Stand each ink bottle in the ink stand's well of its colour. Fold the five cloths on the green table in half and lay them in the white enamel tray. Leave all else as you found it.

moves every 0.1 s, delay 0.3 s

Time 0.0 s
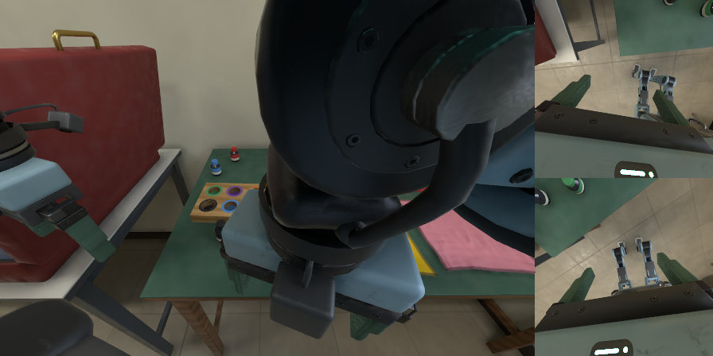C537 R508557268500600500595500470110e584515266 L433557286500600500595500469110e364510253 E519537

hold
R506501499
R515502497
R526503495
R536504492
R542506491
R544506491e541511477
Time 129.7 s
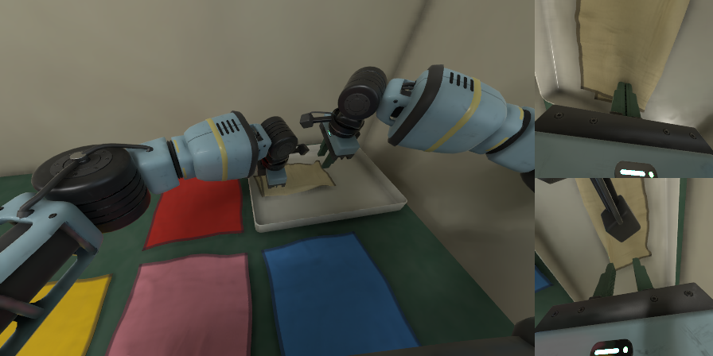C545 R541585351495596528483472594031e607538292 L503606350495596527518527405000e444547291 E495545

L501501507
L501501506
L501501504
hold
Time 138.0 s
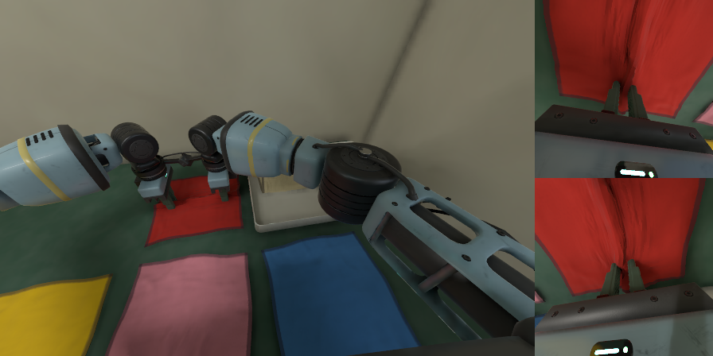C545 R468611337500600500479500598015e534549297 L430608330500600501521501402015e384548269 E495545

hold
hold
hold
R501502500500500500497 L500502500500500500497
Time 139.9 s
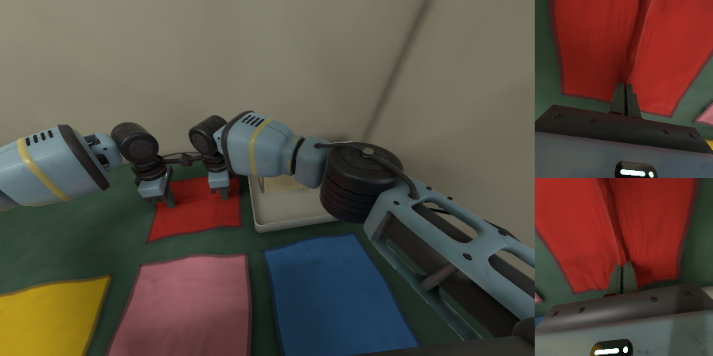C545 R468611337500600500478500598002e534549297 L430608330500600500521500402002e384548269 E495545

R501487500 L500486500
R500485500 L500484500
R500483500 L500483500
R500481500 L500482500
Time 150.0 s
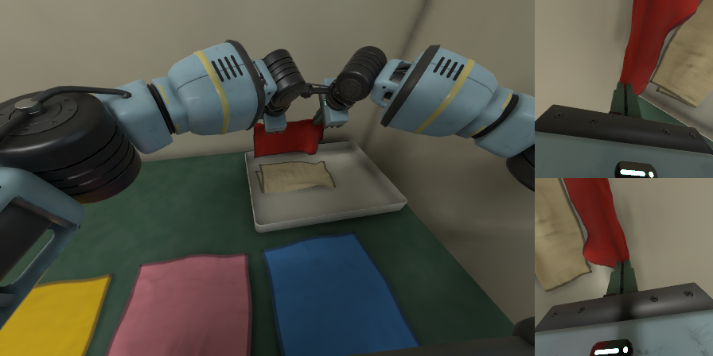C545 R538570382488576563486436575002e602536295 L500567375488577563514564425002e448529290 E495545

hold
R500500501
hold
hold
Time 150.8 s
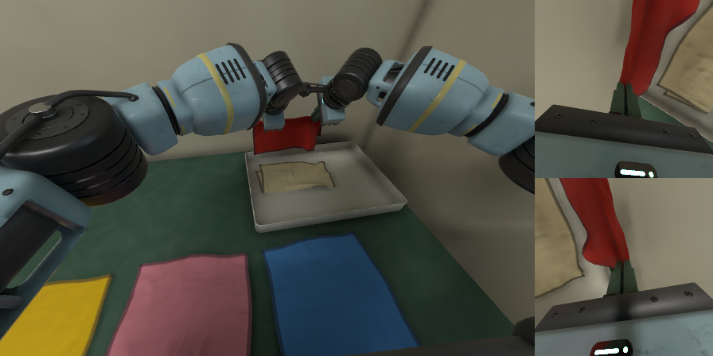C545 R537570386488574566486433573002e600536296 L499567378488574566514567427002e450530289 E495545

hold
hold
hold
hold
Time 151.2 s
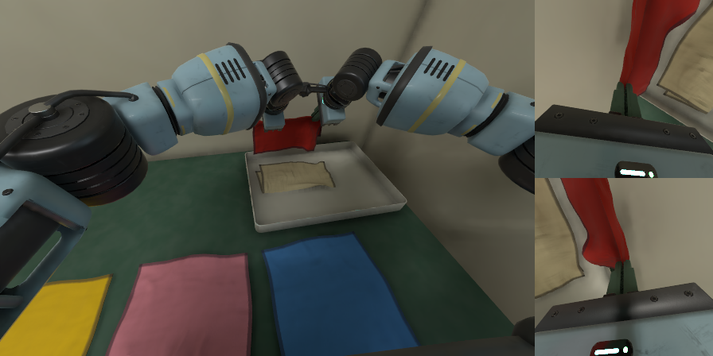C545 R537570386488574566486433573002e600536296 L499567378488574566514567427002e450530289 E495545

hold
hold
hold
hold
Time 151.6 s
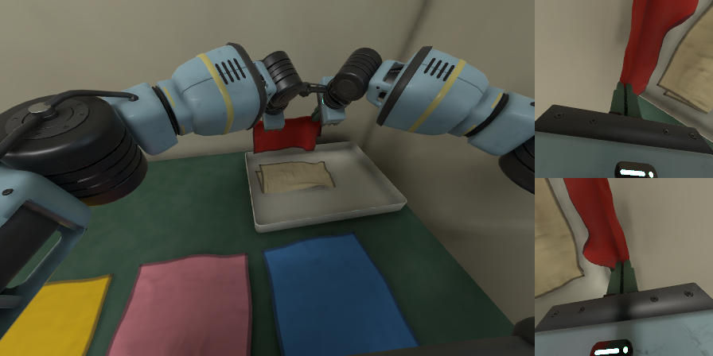C545 R537570386488574566486433573002e600536296 L499567378488574566514567427002e450530289 E495545

hold
hold
hold
hold
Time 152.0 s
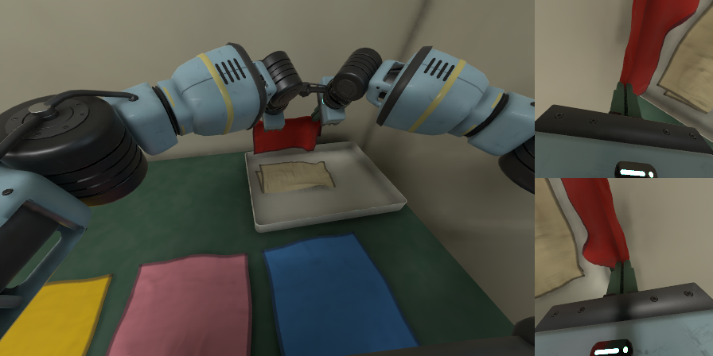C545 R537570386488574566486433573002e600536296 L499567378488574566514567427002e450530289 E495545

R500502500 L500502500
R500506500 L500506500
R501511499 L500511499499500500500
R501515498499500500500 L500514498
R501515495498500500500 L501515494498500500500
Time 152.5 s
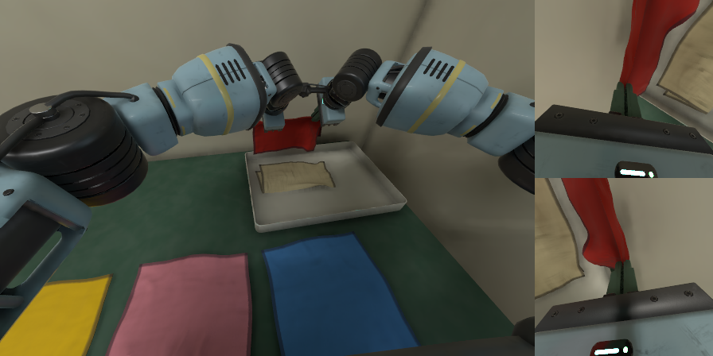C545 R537570386488574566486433573002e600536296 L499568379488574566514567427002e450530290 E495545

R502512490497500500500 L501513490497500499500
R503509484496500499500 L502509484496500499500
R503508480494500499500 L503507480495499499500
R504507479494501499500 L504506479494499499500
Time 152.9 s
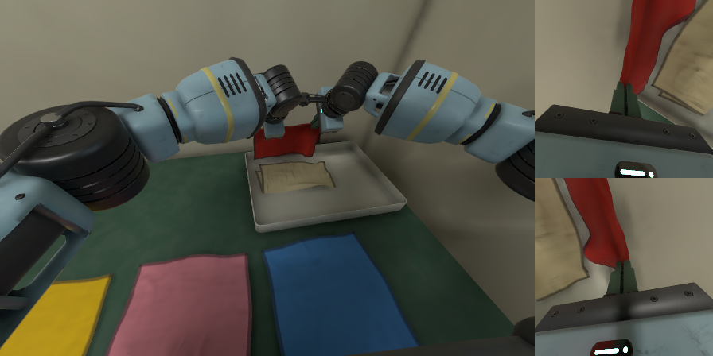C545 R538576384488576564486435574002e601538296 L499574377488576564514565425002e449533290 E495545

R504507479494500499500 L504507479494500499500
R503508479494500499500e507496496 L503507479494500499500e494497501
R503508480494500498500 L503508480493500499500
R503508482494500498500 L503508482494500499500
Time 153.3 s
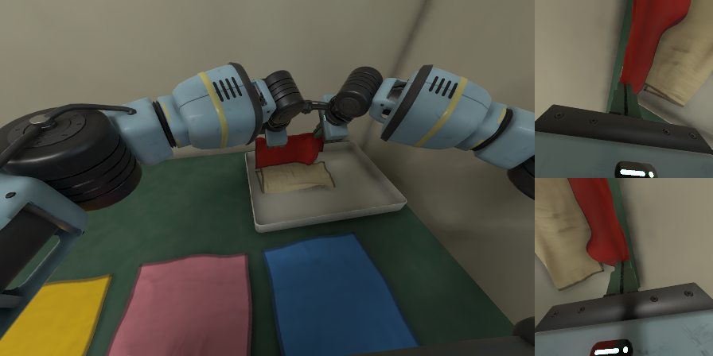C545 R539580375489581558485441579002e604539294 L501577368489581558515559421002e446534290 E495545

R503509485494500499500 L503509485494500499500
R503511487495500500500 L502511487495500500500
R502510489496500499500 L502511489496500499500
R501508492496500499500 L501508492497500499500
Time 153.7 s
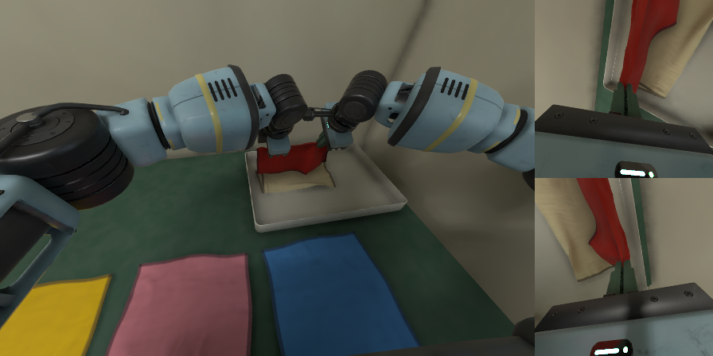C545 R540582368491585551484448584002e607538292 L502580361491585551516552416002e443533290 E495545

R500505495 L500504495497500500500
R501503498499500500500
hold
hold
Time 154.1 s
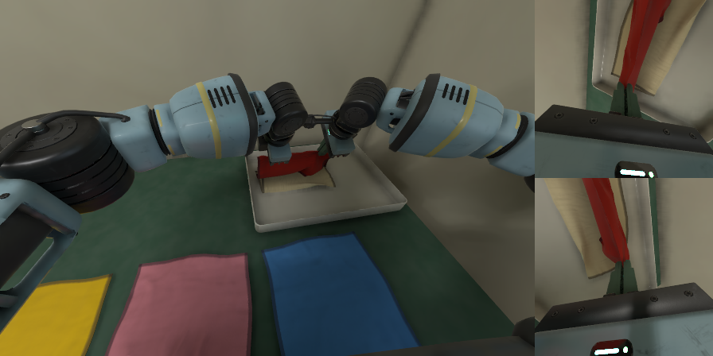C545 R541587363492589545484454587002e609539292 L503584356492589545517546413002e442536291 E495545

L500500500
hold
R500499500
R500498500 L500499500
R500496500 L500497500
R500493501499500500500 L499493501499500500500
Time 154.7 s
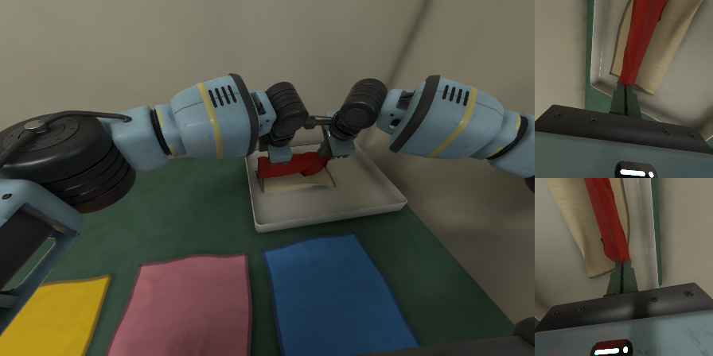C545 R542587362492589545484454588002e609539291 L503584355492589544516545412002e443536291 E495545

R499490501498500500500 L499490501
R499487502498500499500 L500487502498500499500
R499484502498500499500 L499484502
R498482501498500500500 L498481501498500500500
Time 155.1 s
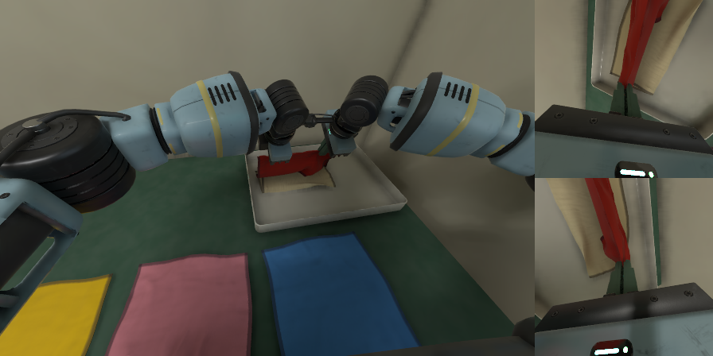C545 R542586362492589545484455588002e608539292 L503584355491589544516545412002e443535291 E495545

R497481499498500500500 L497480499497500500500
R495480497497500499500 L495480497497500500500
R493480494496500499500e492487503 L493481495497500499500
R490482491496500499500 L489483492496500499500
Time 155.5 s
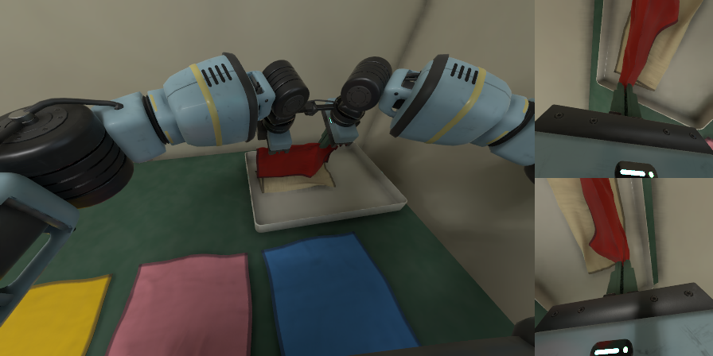C545 R541579363492591541483458589002e606536293 L503576356492591542517542411002e443532290 E495545

R488485489496500499500 L487484490496500499500
R485488487496500499500 L484487487496500500500e483489498
R483490485496500499500 L483490485496500500500
R480493483496500499500 L480493483495500499500
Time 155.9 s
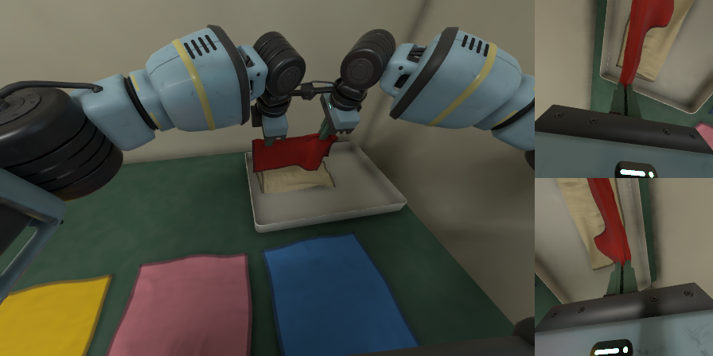C545 R538571361493593537483462591002e603531294 L500568354493593537517538409002e441528290 E495545

R479496482496500500500 L479496483495500499500
R477498482495500500500e486492504 L477498482495499500500
R477500481495500499500e485492504 L477499481495500499500
R477500480496500499500 L476500481496500499500
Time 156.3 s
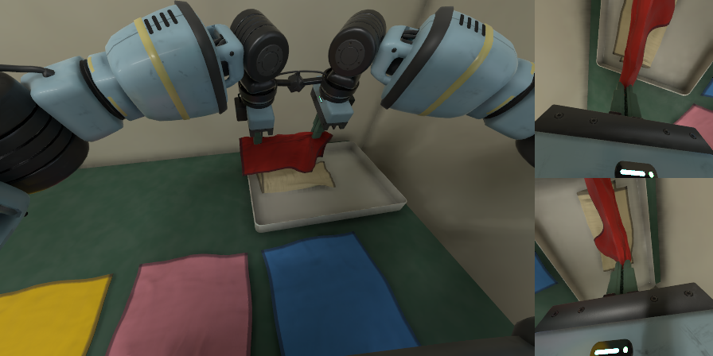C545 R531566354495595532483468593002e598528296 L492563347494595532517532407002e432525289 E495545

R476500480496499499500 L476500481496500499500
R477500481495499499500 L477500481495500500500
R477500481495500499500 L477500481495500500500
R477500481495500500500 L477500481495500499500e476499491
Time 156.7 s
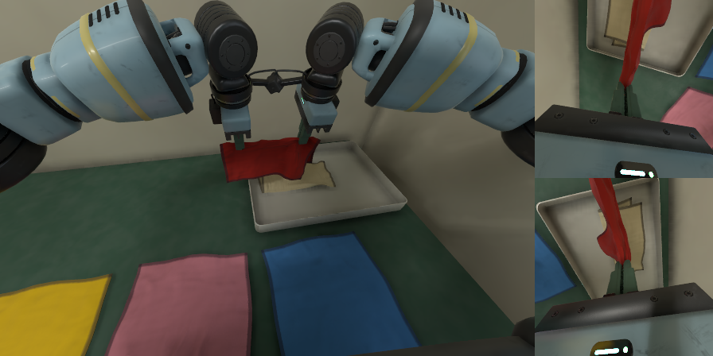C545 R521565346496597525483474595002e592525297 L482562339496597526518526405002e420525286 E495545

R476500481496500500500 L476500480495500499500
R476500481496500499500 L476500480496500500500
R477500481496500499500 L477500481496500500500
R477500481495500499500 L477499481495500499500
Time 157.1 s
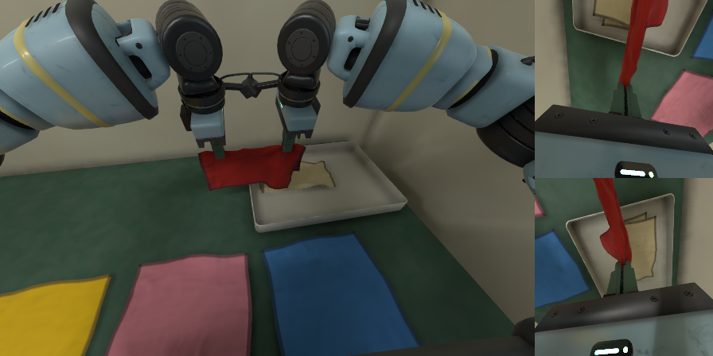C545 R510565337497598519482481596002e584524299 L472563330497598519518519404002e408526283 E495545

R477501481495500499500 L476500481495500499500
R477501481496500499500e480497501 L477501482495500499500
R478501481496500500500e482495500 L477501482496500500500
R478501483496500500500e482498500 L478502483496500500500
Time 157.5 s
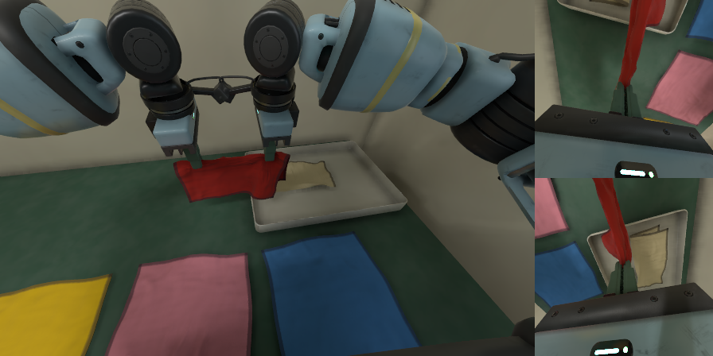C545 R500565328498599513482487597002e575524301 L462562321498599513518513403002e398527278 E495545

R479503485497500499500 L480503484496500499500
R481505486497500499500 L480504486497500500500
R482506487497500500500 L481505487497500500500
R482506488498500500500 L482506488
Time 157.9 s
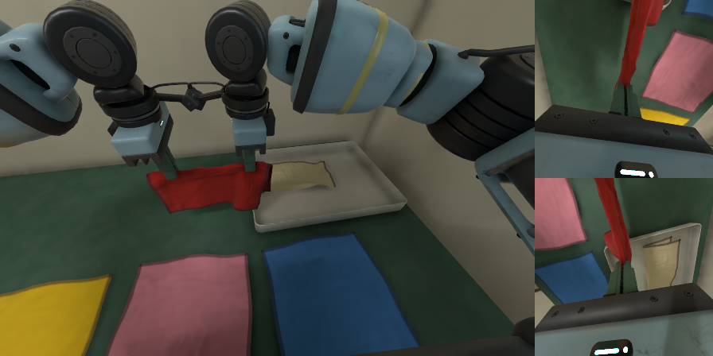C545 R490566320499600507482493598002e566523301 L452563313499600507518507402002e389529272 E495545

R483507489498500500500 L483507489498500500500
R484507490 L484507490498500500500
R486506491498500500500 L486506491498500500500e488502488
R489505493 L488504492e490501490
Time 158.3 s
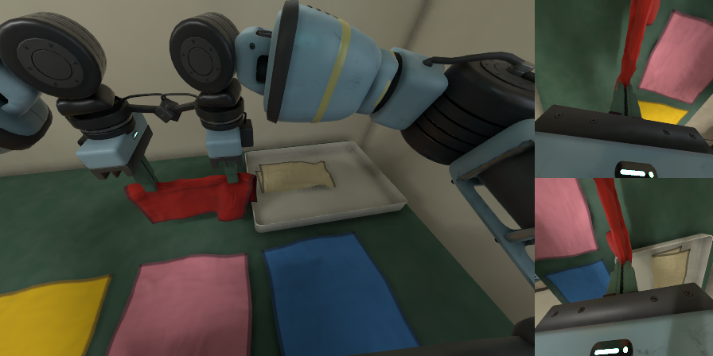C545 R482568314500600503482497598002e558524301 L444565307500600503518503402002e381532266 E495545

R491504494 L491503494499500500500e491502491
R494503496 L494503496e495501494
R497501498 L496501498
R499501499499500500500
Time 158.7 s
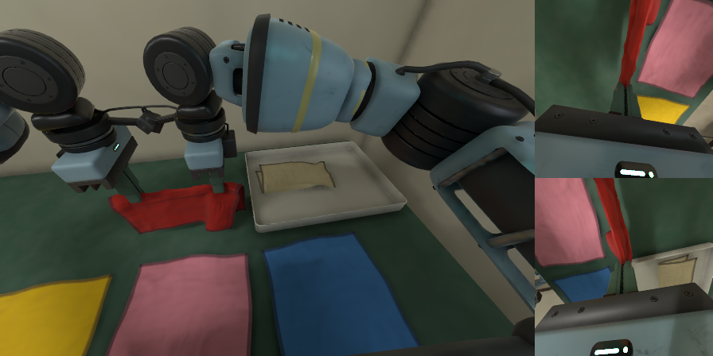C545 R476571310500600500482499598002e552526301 L437568303500600501518501402002e376533260 E495545

hold
hold
hold
hold
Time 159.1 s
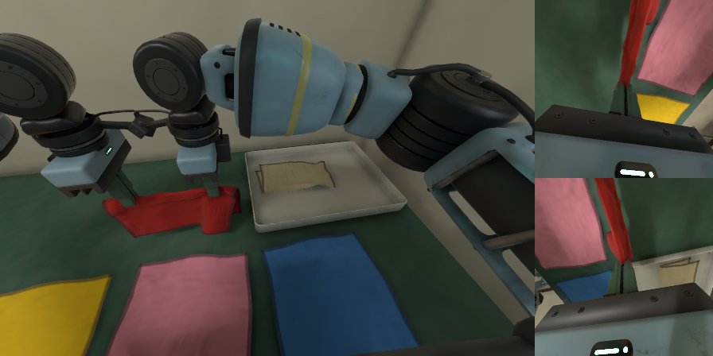C545 R474572309500600500482500598002e551526300 L436569302500600500518500402002e375533259 E495545

hold
R500500500500500499500
hold
R500501500 L499502500
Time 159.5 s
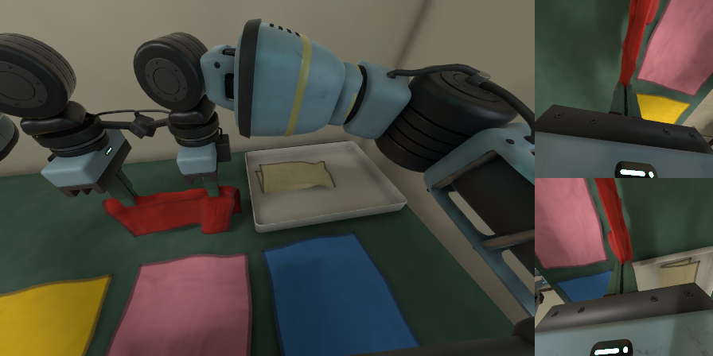C545 R474572309500600500482500598002e551526300 L436569302500600500518500402002e375533259 E495545

R500504501 L499504501
R500508502 L500508501
R500510503 L500510502
R499511504 L499511503
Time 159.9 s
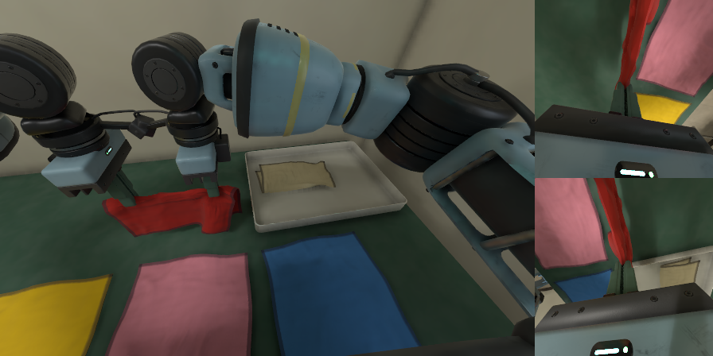C545 R474572309500600500482500598002e550526300 L435569302500600500518500402002e375534259 E495545

R499511505 L498511505
R499510507 L498510507
R499509509 L499509509
R498508511e498500500 L498509511
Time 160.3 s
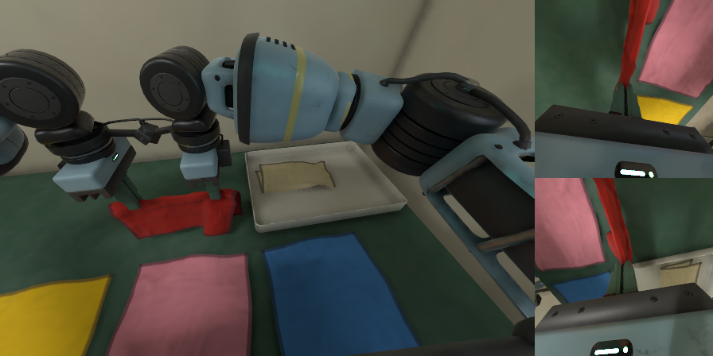C545 R473576310500600500482500598002e550529301 L435573303500600500518500402002e375535259 E495545

R498508512e497502499 L498508512
R498506513e495505500 L498507512
R498506513e496504500 L497506513e504500504
R498506513e496503499 L497506513
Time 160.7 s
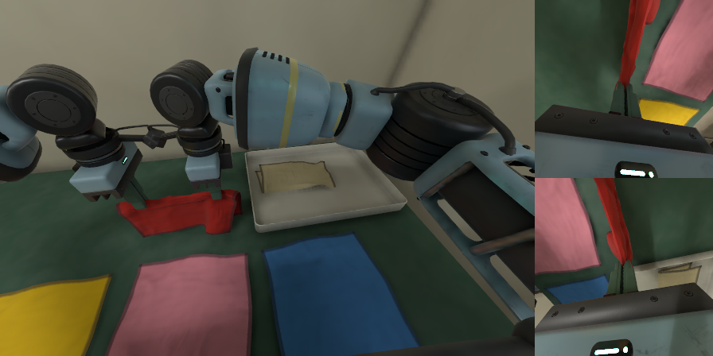C545 R473580314500600500481500598002e549530301 L434577307500600500518500402002e375537260 E495545

R497507514e496503498 L498506514
R498511513 L498511512
R498511512 L498511512
R498513510 L498514510
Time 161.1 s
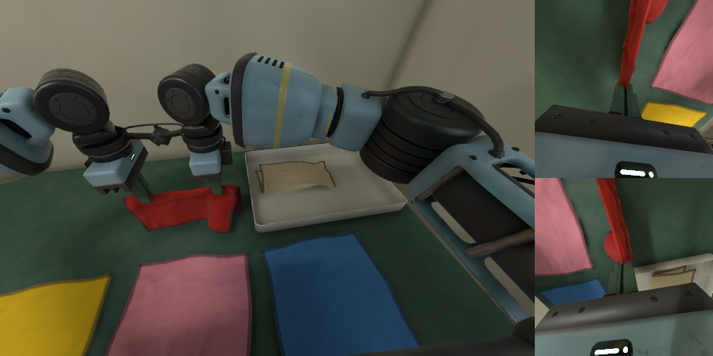C545 R472582319500600500481500598002e547532301 L433580312500600500518500402002e377538262 E495545

R498512511 L498513510
R498514511 L498513510
R498514510 L498513510
R498514510 L498514510
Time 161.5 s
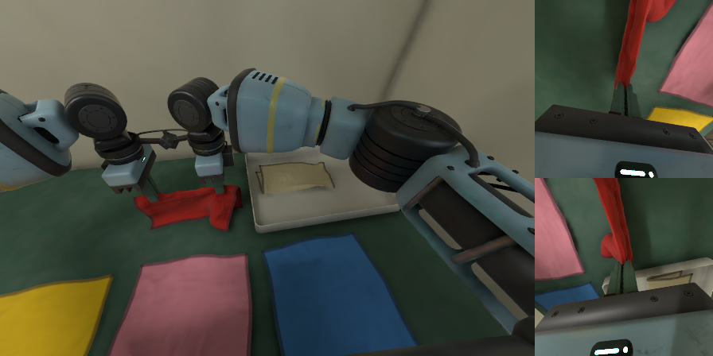C545 R471589325501600500481501598002e544536300 L432586318500600500518500402002e379541264 E495545

R499514511 L498514510
R499514511 L498514510
R498514510 L498514510
R498513510 L498514510
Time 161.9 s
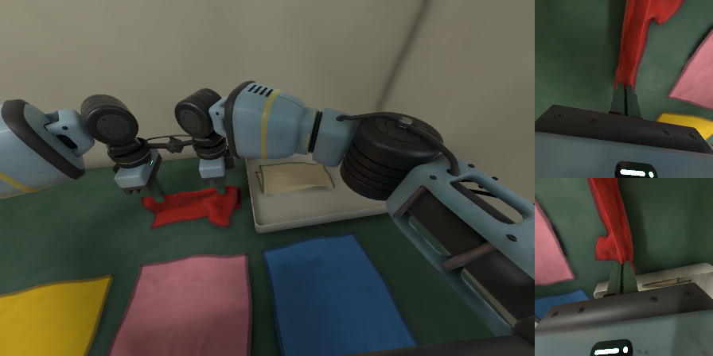C545 R470595330501600500481501598002e541540300 L432592323500600500518500402002e380544266 E495545

R498513510 L498514509
R499513509 L499512508
R499511507 L499510507
R499507505 L499508505
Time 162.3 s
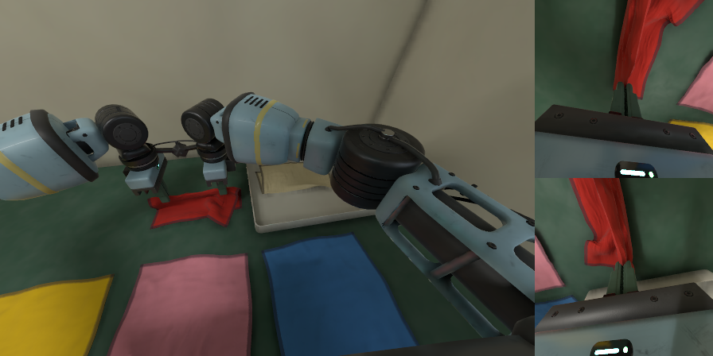C545 R469601334501600500481501598002e537543299 L431598327500600500518500402002e382547267 E495545

R499505503 L499506503
hold
hold
R501500500
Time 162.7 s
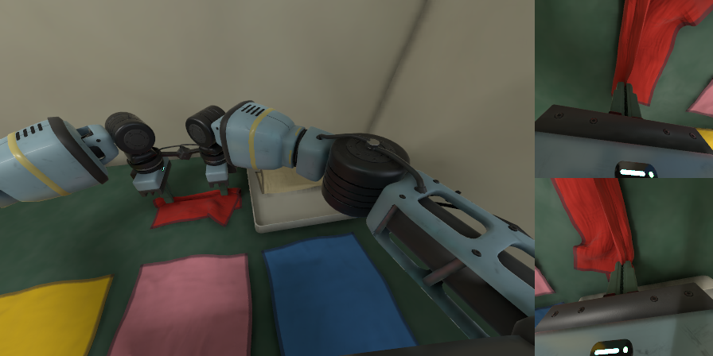C545 R468606337501600500481500598002e534546297 L430603330500600500518500402002e384549269 E495545

hold
hold
R500500500500500500531 L500500500500500500531
hold
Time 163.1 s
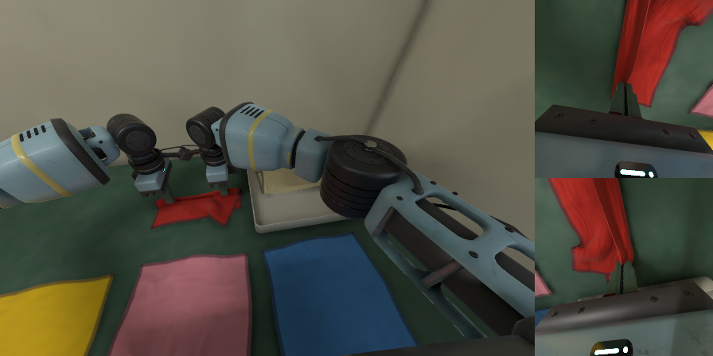C545 R468606338501600500481500598002e534546297 L430604331500600500518500402002e384549269 E495545

hold
hold
hold
hold
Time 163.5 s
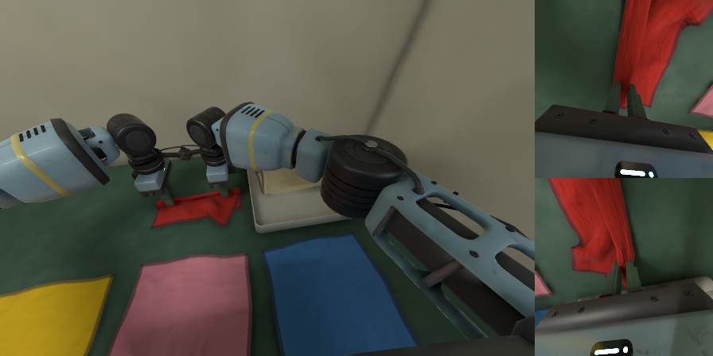C545 R468606338501600500481500598018e534546297 L430604331500600500518500402020e384549269 E495545

hold
R500498500 L500498500
R500496500 L500495501
R500492501 L500491501
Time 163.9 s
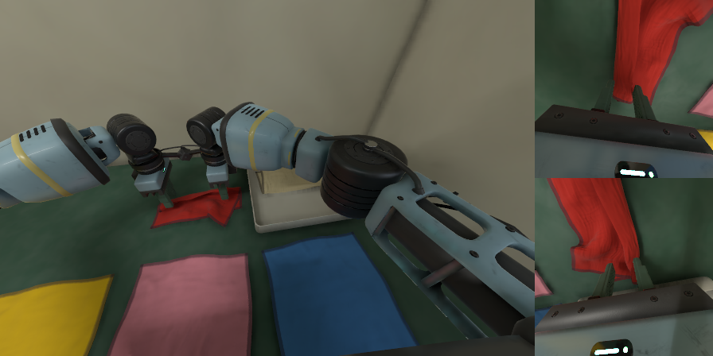C545 R468606338501600500481500598033e534546297 L430604331500600500518500402033e384549269 E495545

R500488501 L500489501
R500486500 L499487500
R500485498 L500485499
R501484495 L501484496
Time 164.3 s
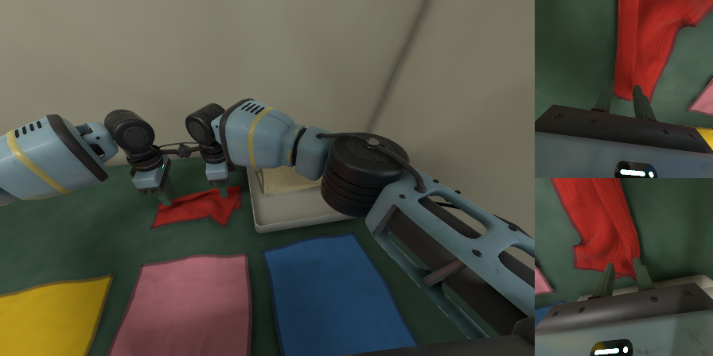C545 R468604338501600500481500598033e534545297 L430602331500600500518500402033e384548269 E495545

R501484492 L501484492
R502485489 L501485489
R503486487 L501486486
R505489483 L502489483
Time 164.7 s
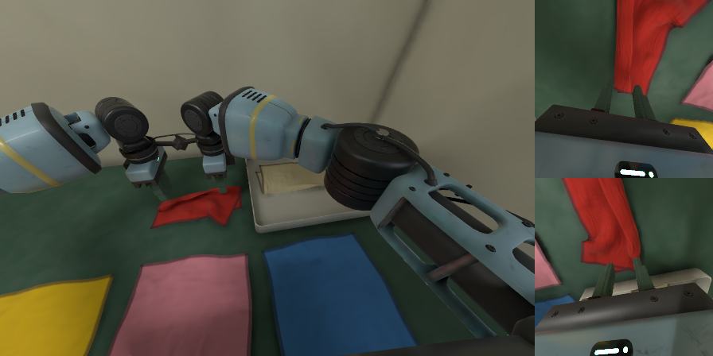C545 R469597336501600500481500598033e535542298 L430595330500600500518500402033e384546269 E495545

R507493480e519494505 L501493480
R508496478 L500496477
R508498477 L500497476e489496488
R508499477 L500498476
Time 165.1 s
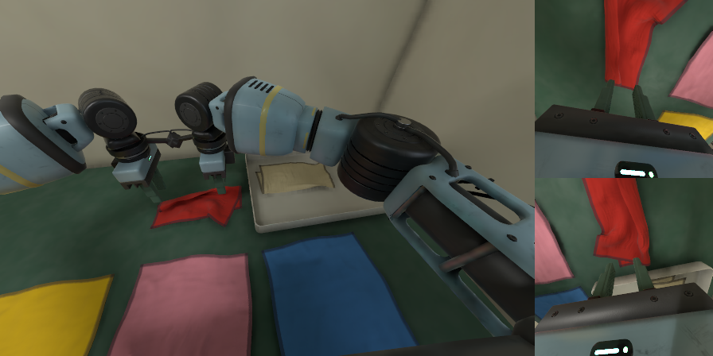C545 R470592330500600500481500598033e541539300 L431589323500600501518501402033e381544266 E495545

R507499479 L500498478
R505499484 L500499483
R504499490 L500500489
R502500495 L500500495
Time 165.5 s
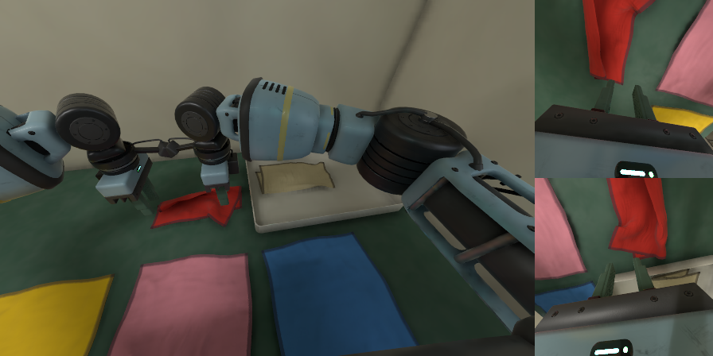C545 R474591321500600500481500598033e549538302 L431588314500600501518501402033e376543261 E495545

hold
hold
R499502501501502500492 L499502502501500500492
R497504502502505500500 L498505504502500500500
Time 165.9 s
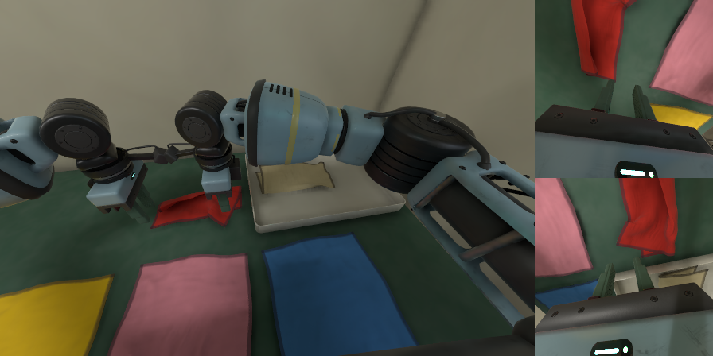C545 R475590316500600500481500598033e552538302 L431588308500600500518500402033e374543258 E495545

R495508503504509500493 L497508506503500501495
R494511504505512500500 L496511509505500501500
R493513504506513500500 L495513511506500501500
R493514504507514499500e491500498 L495514511506500501500
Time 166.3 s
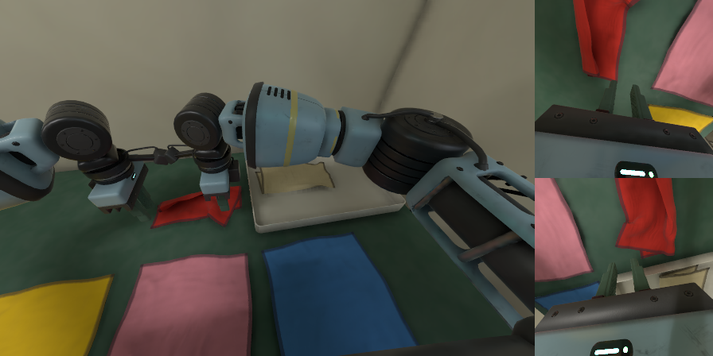C545 R474592317500600502487498599020e551539302 L431589309500600502518502402020e374543258 E495545

R493514504507514499500 L495514511507500501500
R493513504506514500500 L495514511507500501500
R493514503505512500500 L495514510506500501500
R495514503505510500500 L496514508505500501500
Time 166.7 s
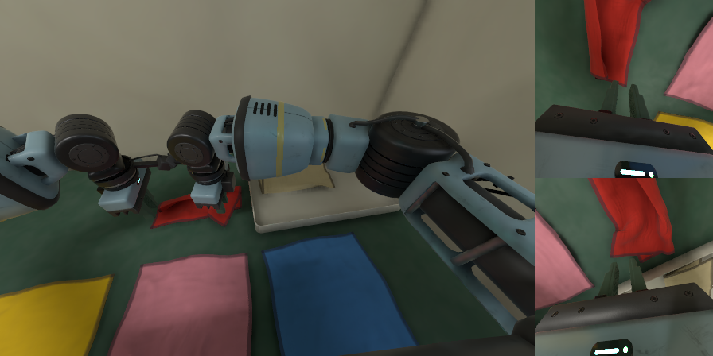C545 R472598319503599512507488599019e548540302 L429595314498599511518511402020e373546257 E495545

R497514502503507500500 L497513506
R499513501502504500500 L499512503502500500500
R499511501 L500512501
R499510500 L500511500
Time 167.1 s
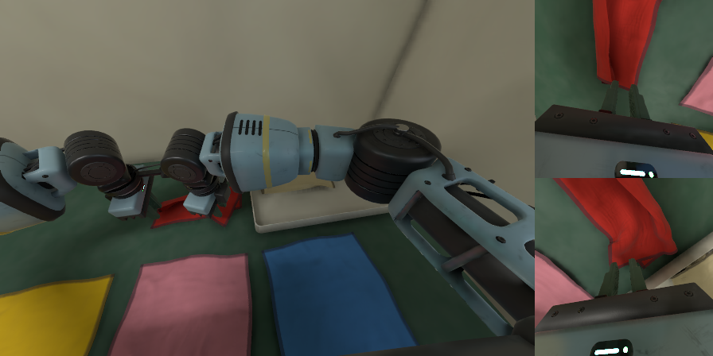C545 R469604320505598519524480595019e543542301 L427601318496598519518520404020e372549255 E495545

R500509500 L500509500
R500508500 L500507500
R500506500 L500506500
R500505500 L500506500e500497501
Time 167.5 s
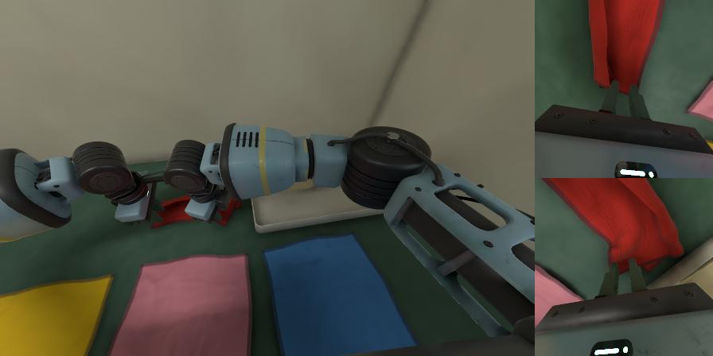C545 R469609320505598520526479594019e542545300 L426606319497598520518521404020e372551255 E495545

R500504500 L500504500e500497501
R500503500 L500502500e500500500
Le500503499
hold
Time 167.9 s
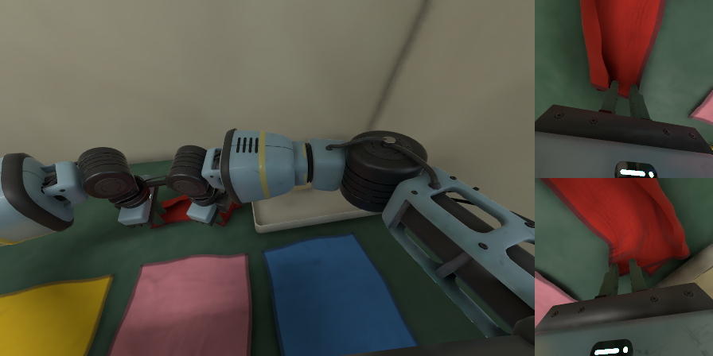C545 R469611320505598520526479594019e542546300 L426608319497598520518521404020e372551255 E495545

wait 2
R501503500 L500502499
R502503499500498500500 L500502498
R504502498500495500500 L501502495
R506502497500493499500 L501502493
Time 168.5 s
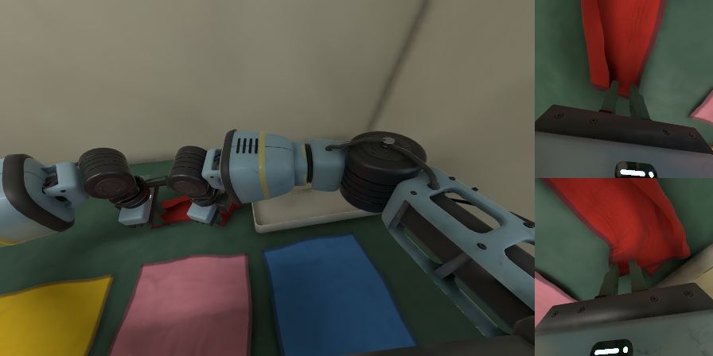C545 R469611320505598520526479594019e542547300 L426609319497598520518521404020e372552255 E495545

R506502497500493499500e507496502 L501502492
R506502497500492499500 L501501492
R507502497500492499500 L501501491
R507502497500492500500 L501501491
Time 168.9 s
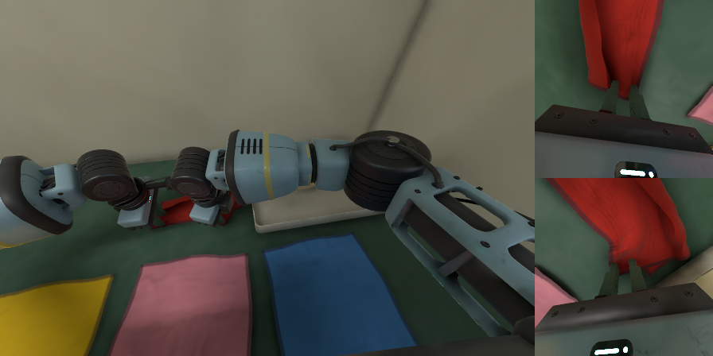C545 R470611319504598521520479596019e544547301 L427609317497598521518521404019e372552254 E495545

R507501497500492500500 L502501492
R507501497499491499507 L502501493500500500506
R507501498499490499500 L501500493499500500500
R506500499499490500513 L501501492498500500507
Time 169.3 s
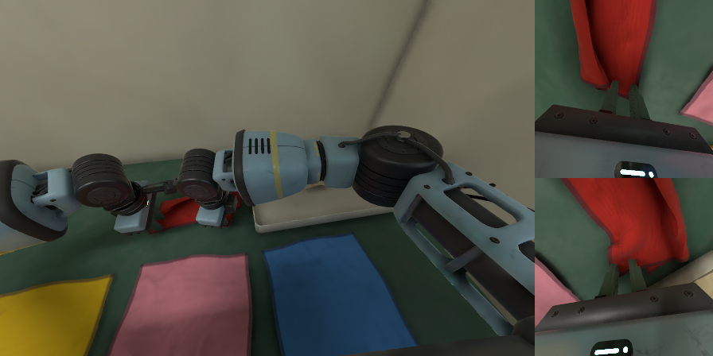C545 R472611318502598521510479597019e548545302 L427609314497598521518521404020e371552253 E495545

R506501499499489500500 L501500493
R506501499499490499506 L501500493499500500507
R504501499498492499500 L501501495497500500500
R503502499496494499506 L501502496496500499506
